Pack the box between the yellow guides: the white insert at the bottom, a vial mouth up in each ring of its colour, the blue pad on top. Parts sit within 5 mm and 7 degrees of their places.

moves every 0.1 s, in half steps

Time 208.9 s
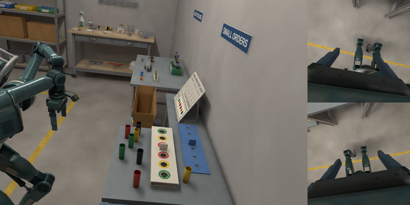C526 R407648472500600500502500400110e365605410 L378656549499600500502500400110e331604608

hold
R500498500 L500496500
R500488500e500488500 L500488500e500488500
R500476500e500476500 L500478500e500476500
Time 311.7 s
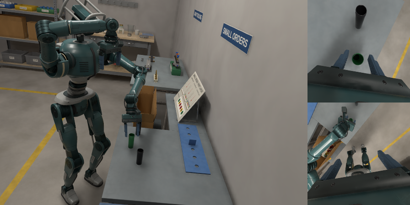C526 R451599542500600500443500418110e381556517 L489697524512589456403500474058e490631621

L502546501
L500532500
L500516500
hold
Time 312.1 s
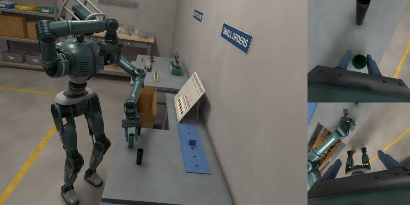C526 R451598542500600500443500418110e381556517 L489704524512589456403500474046e488635621

hold
L500500500500500500460
L500500500500500500460
L500500500500500500460
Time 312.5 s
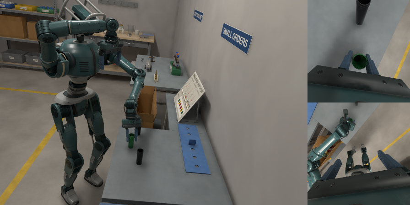C526 R451598542500600500443500418110e381556517 L489704524512589456403500474034e488635621

L500500500500500500466
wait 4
L501500498
hold
hold
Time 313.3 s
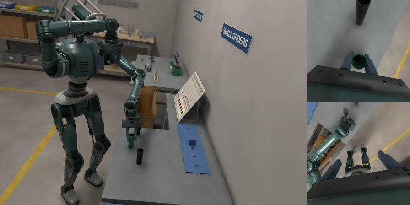C526 R451599542500600500443500418110e381556517 L489704524512589456403500474033e488635620

hold
L498476499
L498448501
L501418502
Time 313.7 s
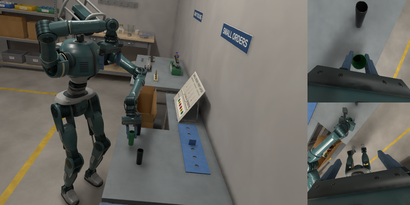C526 R451599542500600500443500418110e381556517 L489697524512589456403500474033e490632621

L502402509500498500500
L507398529500488500500
L514410554500476500500
L526438584500464500500
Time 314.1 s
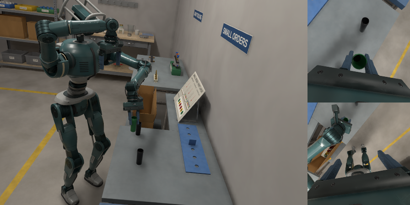C526 R451599542500600501443500418110e381556517 L491676532518588457407500463033e496621627

L534466609500452500500e536484579
L536488624502446501500
L537498627502444501500
L537502629500444500500
